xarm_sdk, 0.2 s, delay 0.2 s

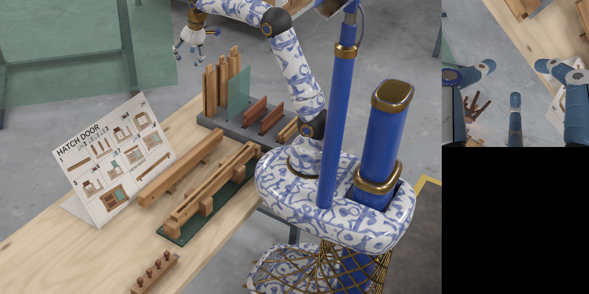R 635 -94 296, 28 -10 -96, -31 93 -18, 60, tips 0 -38 146, 33 19 147, -33 19 147. Base. Camera -423 1317 1286, 42 -65 -63, -84 -54 0
arm.set_servo_cartesian([634.8, -93.6, 295.6, -169.1, 13.2, -159.2])
arm.set_gripper_position(359)
arm.move_thumb(0.0, -38.1, 146.5)
arm.move_index(32.8, 19.0, 146.8)
arm.move_middle(-32.9, 19.1, 146.8)
base.move(0.0, 0.0, 0.0)

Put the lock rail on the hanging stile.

arm.set_servo_cartesian([607.9, -137.7, 305.9, -167.1, -7.7, -133.2])
arm.move_index(33.1, 18.6, 146.9)
arm.move_middle(-33.1, 18.6, 146.9)
